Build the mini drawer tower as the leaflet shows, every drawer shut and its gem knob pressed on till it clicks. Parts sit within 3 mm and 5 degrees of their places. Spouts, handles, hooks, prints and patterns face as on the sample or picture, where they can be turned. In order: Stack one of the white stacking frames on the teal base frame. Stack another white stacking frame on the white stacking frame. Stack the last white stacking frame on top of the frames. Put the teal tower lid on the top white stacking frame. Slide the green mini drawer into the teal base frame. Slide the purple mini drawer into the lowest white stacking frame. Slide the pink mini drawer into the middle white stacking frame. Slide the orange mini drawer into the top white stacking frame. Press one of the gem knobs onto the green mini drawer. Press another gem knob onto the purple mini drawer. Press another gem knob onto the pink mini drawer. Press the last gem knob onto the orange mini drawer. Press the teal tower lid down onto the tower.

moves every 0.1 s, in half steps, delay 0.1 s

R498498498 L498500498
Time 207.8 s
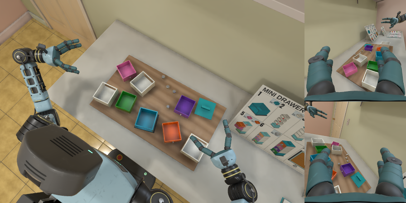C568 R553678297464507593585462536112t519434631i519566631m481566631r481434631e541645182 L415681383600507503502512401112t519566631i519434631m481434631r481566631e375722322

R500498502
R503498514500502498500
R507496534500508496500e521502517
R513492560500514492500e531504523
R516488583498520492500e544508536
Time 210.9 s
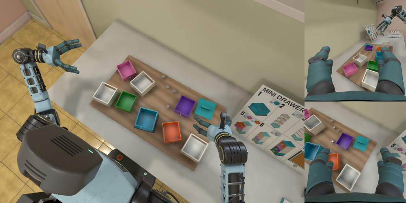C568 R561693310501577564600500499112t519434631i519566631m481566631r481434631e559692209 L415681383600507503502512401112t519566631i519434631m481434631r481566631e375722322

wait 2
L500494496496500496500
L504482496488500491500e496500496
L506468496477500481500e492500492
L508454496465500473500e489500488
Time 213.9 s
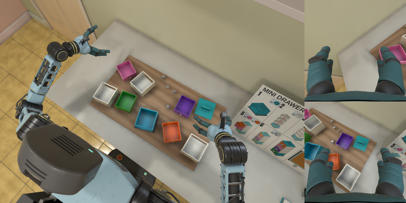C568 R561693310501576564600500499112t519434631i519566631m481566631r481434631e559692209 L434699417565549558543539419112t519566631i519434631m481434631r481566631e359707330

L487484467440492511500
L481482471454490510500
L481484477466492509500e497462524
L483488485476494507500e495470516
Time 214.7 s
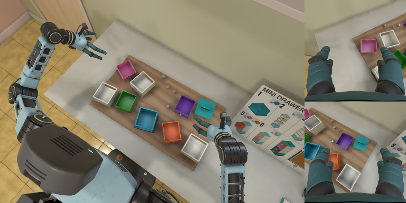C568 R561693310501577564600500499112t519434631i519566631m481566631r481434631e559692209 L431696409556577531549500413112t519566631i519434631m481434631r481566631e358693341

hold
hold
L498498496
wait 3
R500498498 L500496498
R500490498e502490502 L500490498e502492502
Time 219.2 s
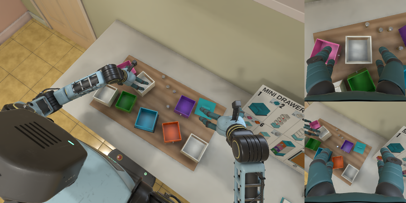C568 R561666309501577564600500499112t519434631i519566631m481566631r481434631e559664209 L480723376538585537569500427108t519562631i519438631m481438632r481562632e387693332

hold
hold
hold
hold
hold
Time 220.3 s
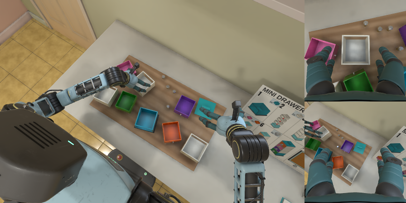C568 R561666310501576564600500499112t519434631i519566631m481566631r481434631e559664209 L481725375538585537569500428108t519562631i519438631m481438632r481562632e389694331

L498518498
L498540496
L498564496e495506488
L496574496e495506486
L496566498e497506488
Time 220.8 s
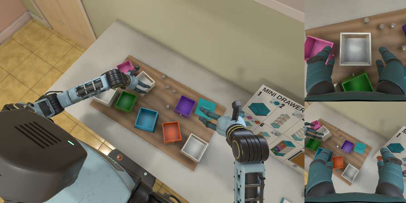C568 R561666309501576564600500499112t519434631i519566631m481566631r481434631e559664209 L481731375538585536569500428108t519562631i519438631m481438632r481562632e389695329

L496548498t500494500i500506500m500505499r500495499e500506490
L498526498t500489500i500511500m500511499r500489499
Lt500493500i500505500m500505500r500494500
L498504498t500491501i500514502m500514502r500486502
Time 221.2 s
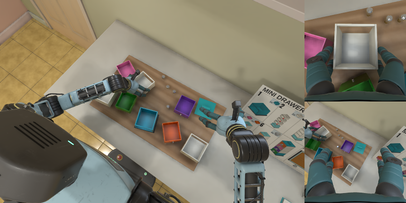C568 R561666310501576564600500499112t519434631i519566631m481566631r481434631e559664209 L481740375538585537569500428097t519557631i519443631m481443631r481558631e388696327

Lt500478501i500534500m500534501r500467501
Lt500465499i500553493m500553493r500448494
Lt500467499m500552493r500450494
L498502500t500470499i500548494m500548495r500454495
Lt500472499i500545495m500545496r500457496
Lt500473500i500543496m500543497r500459497
L498498500t500475500i500540497m500540498r500461498
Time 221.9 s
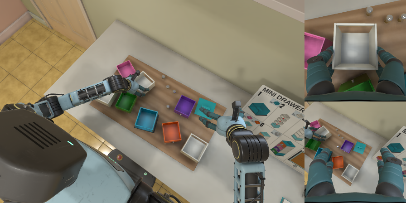C568 R561666309501576564600500499112t519434631i519566631m481566631r481434631e559664209 L481740375538585537569500428089t519552631i519447632m481447632r481553632e388696327

L498484500m500539498r500462498
L498468500t500476501i500539498r500463499
L502454498500504500500i500538498m500538499
L506452498500510502500
L512456497500518502500t500475500i500539497m500539498r500462498
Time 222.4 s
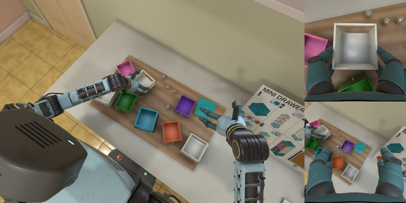C568 R561666310501576564600500499112t519434631i519566631m481566631r481434631e559664209 L481736375538585536569500427089t519552631i519447632m481447632r481553632e388696328

L518464497500526502500t500474500i500541497m500542497r500460498
L526472495498534504500
L530476493498542504500
L530480489498546504500
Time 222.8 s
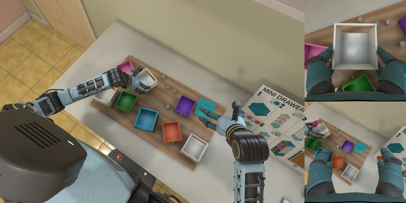C568 R561666310501576564600500499112t519434631i519566631m481566631r481434631e559664209 L485730374541586530558501418089t519552631i519447632m481447632r481553632e390694332

L525480487500546502500
L523482487500546502500
L521480485500546502500
L519482483498546502500e513478527
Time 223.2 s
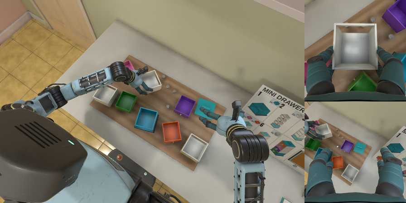C568 R561666310501576564600500499112t519434631i519566631m481566631r481434631e559664209 L490727372546587518533502405089t519552631i519447632m481447632r481553632e393691337

L517482481498548500500
L513484481498548500500
L511482480498546500500
L511482478500546500500
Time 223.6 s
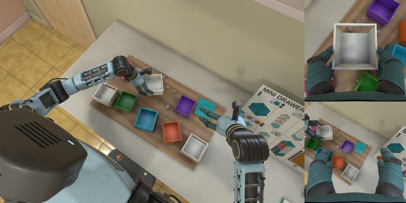C568 R561666310501576564600500499112t519434631i519566631m481566631r481434631e559664209 L494724369548588503504501400089t519552631i519447632m481447632r481553632e396687341

L511484476500546498500
L509484474500546498500
L507484474498546498500
L507486474498546500500
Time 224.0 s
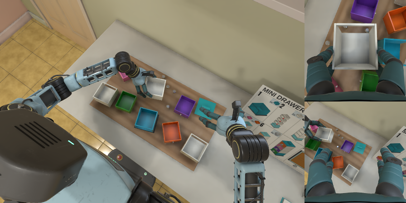C568 R561666310501576564600500499112t519434631i519566631m481566631r481434631e559664209 L496721364548587489476501403089t519552631i519447632m481447632r481553632e399685344

L507486474498546500500
L505488472500546498500
L503488472500546498500
L501488470500546500500
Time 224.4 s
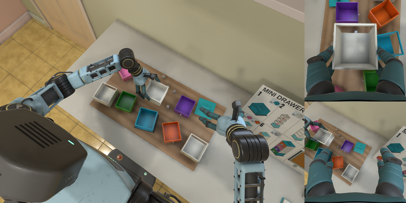C568 R561666310501576564600500499112t519434631i519566631m481566631r481434631e559664209 L498719359543587476449501414089t519552631i519447632m481447632r481553632e403682346

L501488468500546500500
L499490468500546500500
L499492468498546500500
L497494468498548500500
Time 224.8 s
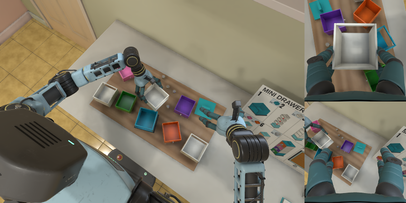C568 R561666310501576564600500499112t519434631i519566631m481566631r481434631e559664209 L498717354534587465427501432089t519552631i519447632m481447632r481553632e408680347

L495496466498548500500
L495496466500546500500
L493498466500546500500
L493500468500546500500
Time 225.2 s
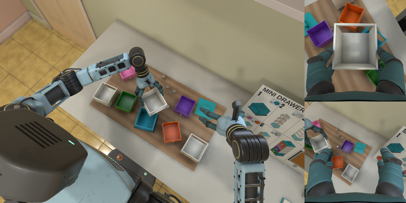C568 R561666310501576564600500499112t519434631i519566631m481566631r481434631e559664209 L497716348522587456410500456089t519552631i519447632m481447632r481553632e413678348

L491502468498546500500
L491504468498546500500
L491506468498546500500
L491508468498546500500
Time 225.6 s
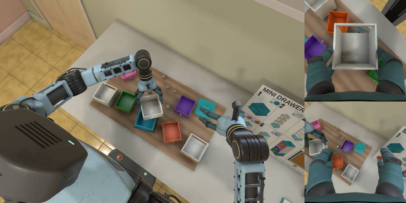C568 R561666309501576564600500499112t519434631i519566631m481566631r481434631e559664209 L496717342509586450402500483089t519552631i519447632m481447632r481553632e418677347

L491510468498546500500
L491510470498544500500
L491510474496540500500e530482499
L491508480496532500500e522480503
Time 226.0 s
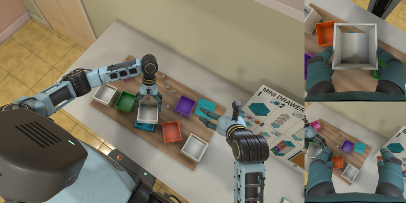C568 R561666309501576564600500499112t519434631i519566631m481566631r481434631e559664209 L495719337495586449401500511089t519552631i519447632m481447632r481553632e423676346

L493506486498522502500e518480505
L496502492498512500500
hold
hold
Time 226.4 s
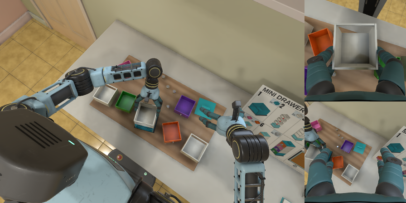C568 R561666310501576564600500499112t519434631i519566631m481566631r481434631e559664209 L494720334486585449404500526089t519552631i519447632m481447632r481553632e426673347

L496498498
hold
hold
L496514498502502500500
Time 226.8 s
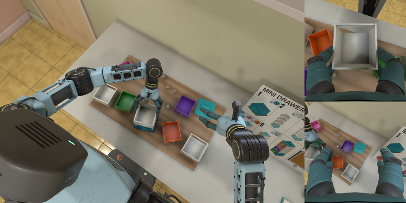C568 R561666309501576564600500499112t519434631i519566631m481566631r481434631e559664209 L494720334486585449404500527089t519552631i519447632m481447632r481553632e426673347

L496530498
L496536498
L496532500502500500500
L496524498504500498500
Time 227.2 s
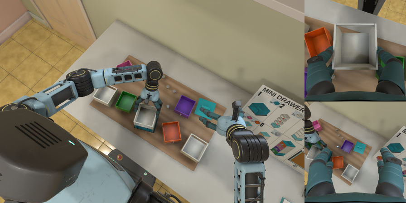C568 R561666309501576564600500499112t519434631i519566631m481566631r481434631e559664209 L494725334485585449404500528089t519552631i519447632m481447632r481553632e427674346

L496518498506500498500
L494516496
L494520496504500500500
L494522496m500541498
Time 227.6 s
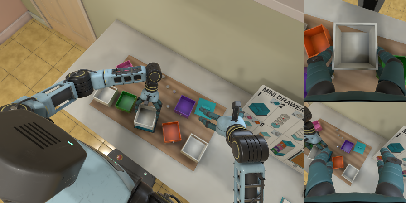C568 R561666309501576565600500499112t519434631i519566631m481566631r481434631e559664209 L494727334486586451404500528089t519552631i519447632m481447632r481553632e426675345

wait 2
Lt500476500i500539497m500539498r500461498
hold
Li500538498m500538499r500463499
Lt499477501i500537499m500537499r500464499e497518488
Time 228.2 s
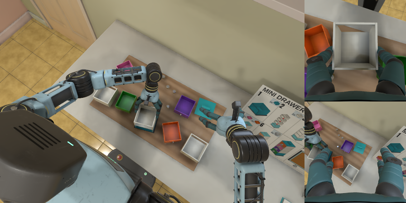C568 R561666309501576564600500499112t519434631i519566631m481566631r481434631e559664209 L494727334486586451404500528089t519552631i519447632m481446632r481553632e426675345

Lt499479501i500535499m500535499r500466499e499530476
Lt499480501i500533500m500533500r500468500e501540466
Li500532500e503536466
Lt500481501m500532500r500469500
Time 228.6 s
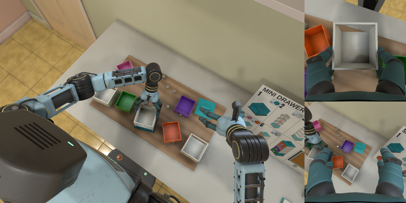C568 R561666309501576564600500499112t519434631i519566631m481566631r481434631e559664209 L494727334486586451404500528089t519552631i519447631m481446632r481553632e427678342

Li500531500m500531500r500470500
L494516496504500500500t500481502
hold
hold
L496510498500500502500
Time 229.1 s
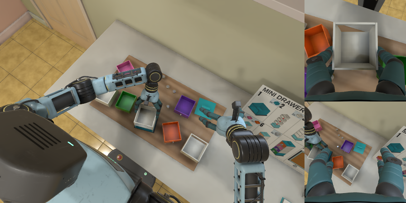C568 R561666309501576564600500499112t519434631i519566631m481566631r481434631e559664209 L494727334486586451404500528090t519553631i519447631m481446632r481553632e427680340

L498504498496500502500t500485501i500525501m500525501r500476501
L498502498t500495501i500508501m500508501r500492501e504492506
L498500498498500500500t500501500i500499500m500499500r500501500e500490508
Lt500503500i500497500m500497500r500503500e498492508
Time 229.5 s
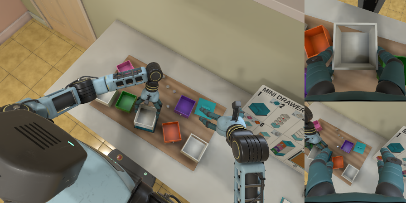C568 R561666309501576564600500499112t519434631i519566631m481566631r481434631e559664209 L494727334485585449404500528090t519553631i519447631m481446631r481554632e428680340

L496498498t500504500i500495500m500495500r500504500
L496484502t500512500i500489500m500489500r500510500e499488512
L496466506502500498500t500510500i500491500r500511500e495478520
L492450508500498492500t499505500i500495500m500495500r500506500e481474531
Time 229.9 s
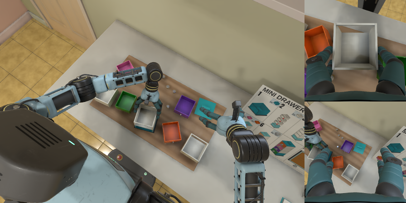C568 R561666309501576564600500499112t519434631i519566631m481566631r481434631e559664209 L494727334485585449404500528103t519560631i519440631m481440631r481560631e428679342

L486440507497496486500r500501500e461476536
L474434501495494476500m500501500e434486541
L462430496495494466500e411498534
L452430492496492460500
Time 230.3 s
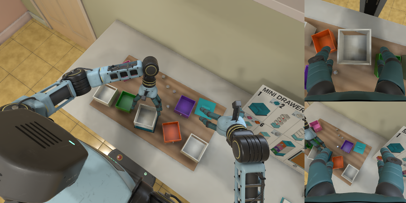C568 R561666309501576564600500499112t519434631i519566631m481566631r481434631e559664209 L492717335493585449404507526112t518565631i519435631m481435631r481566632e421675348

L442434494498492456500t500498500i500501500m500501500r500498500
L434444503502492454500t500494502i500510503m500509503r500491503
L426454511506492456500t500498500i500502500m500502500r500498500
L419470525512490457500t500493502i500512503m500512503r500489503
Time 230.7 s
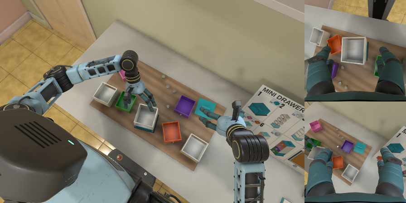C568 R561666309501576565600500499112t519434631i519566631m481566631r481434631e559664209 L484705334517584449408532521109t518563632i519437632m481437632r481563632e400676351

L412486538518490461500t500502499i500498498m500498498r500502498
L404504548527490465500t500495501i500508501m500507501r500493501
L402518554533490471500t500504499i500494498m500494498r500505498
L404530558537488476500t500503499
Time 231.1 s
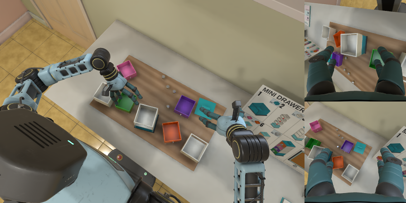C568 R561666310501576565600500499112t519434631i519566631m481566631r481434631e559664209 L470702340541582460417552520101t518560632i519443633m481442633r481558633e374674346

L408536560541488480500
L412544560543488486500r500503499
L414546558546488490500
L416550556546488494500
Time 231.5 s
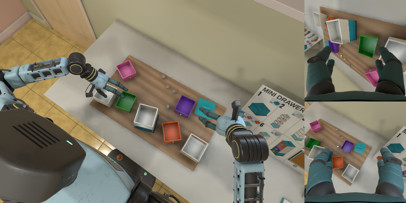C568 R561666310501576564600500499112t519434631i519566631m481566631r481434631e559664209 L454708352554582483422557528108t518562631i519438631m481438631r481562632e351659337

L416548554546488496500
L416546554546490500500
L414544550546490504500
L412540546545492512500
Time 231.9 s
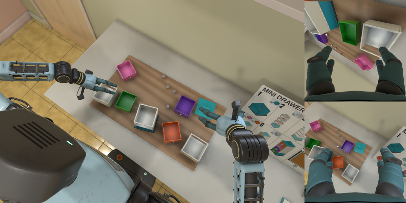C568 R561666310501576564600500499112t519434631i519566631m481566631r481434631e559664209 L439717362557582511421550537109t518563631i519438631m481437631r481562632e344635335

L412532540541494518500
L415524536537494526500
L419518531533494533500
L429510525528496537500
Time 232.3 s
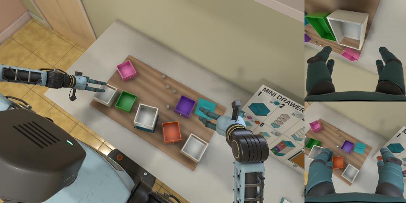C568 R561666310501576564600500499112t519434631i519566631m481566631r481434631e559664209 L423723370548581533416531545109t518563631i519438631m481437631r481562631e343627333

L439504519522496537500
L455500514515496531500
L466500509511498524500
L480500503505498514500
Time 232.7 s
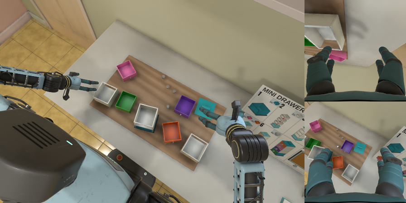C568 R561666310501577564600500499112t519434631i519566631m481566631r481434631e559664209 L411725374530584545411506546109t518563631i519438631m481437631r481562631e343625332

hold
hold
hold
hold
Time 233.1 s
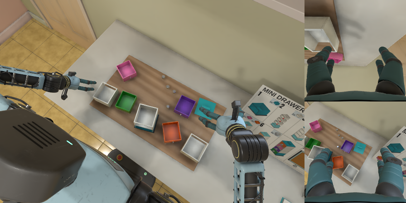C568 R561666310501576564600500499112t519434631i519566631m481566631r481434631e559664209 L409725375524585547411500545109t518563631i519438631m481437631r481562631e343625332

hold
hold
L502500498
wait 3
B500499500
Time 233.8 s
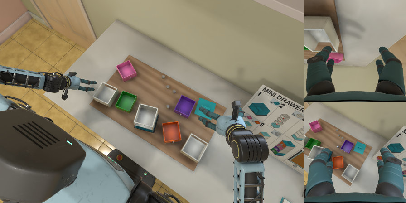C568 R561666310501576564600500499112t519434631i519566631m481566631r481434631e559664209 L409725375524585547411500545109t518563631i519438631m481437631r481562631e343626332

B499491500
B498477500
L504496496502500502500 B496462501
B495453501
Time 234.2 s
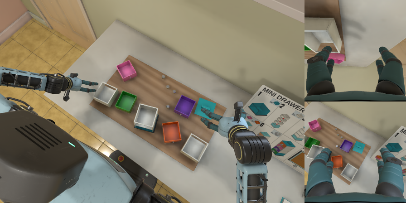C568 R564665307501577564600499499112t519434631i519566631m481566631r481434631e562664207 L413726372525585547411501545109t518563631i519438631m481437631r481562631e346626330

B495450500
L502498496 B496453500
B497464500
B498480501
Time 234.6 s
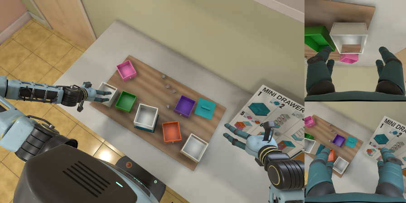C568 R583666293500576565600501499112t519434631i519566631m481566631r481434631e578664195 L431724359523585548411499545109t518563631i519438631m481437631r481562631e362626318

hold
hold
hold
hold
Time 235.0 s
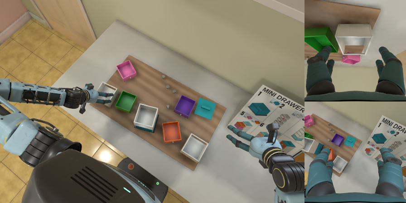C568 R583665293501577564600500499112t519434631i519566631m481566631r481434631e583664193 L432726358524585548411500545109t518563631i519438631m481437631r481562631e366626315

hold
hold
hold
hold
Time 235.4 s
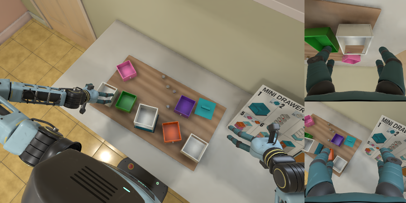C568 R584666292501576564600500499112t519434631i519566631m481566631r481434631e582664193 L433725357523585548411499545109t518563631i519438631m481437631r481562631e366626315

hold
L498518500
L502538500
L504560498
